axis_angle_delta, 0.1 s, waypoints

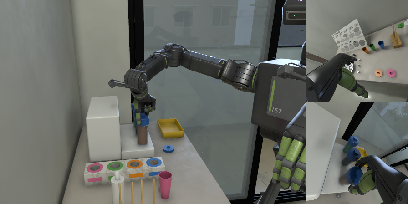R 380 -466 163, -1 0 -100, -80 -60 1, 66, tips 15 6 125, 24 87 126, 7 88 125, -10 40 66, -22 39 60. L 450 157 277, 0 0 -100, -100 0 0, 96, tips 15 12 123, 21 -106 124, 4 -106 125, -13 -107 122, -28 -104 102. Base. Camera 925 315 553, -58 -75 -32, -79 61 0

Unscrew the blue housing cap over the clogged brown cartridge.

right position: 0.0 0.0 0.0; rotation: -0.02 -0.06 1.00 0.4; gripper: 5.2; thumb: 0.0 0.7 0.0; index: 0.0 -0.8 0.0; middle: 0.0 -0.9 0.0; ring: 0.0 0.0 0.0; little: 0.0 0.0 0.0
left position: 0.0 0.0 0.0; rotation: -0.76 -0.64 -0.11 0.1
base: 0.0 0.0 0.0
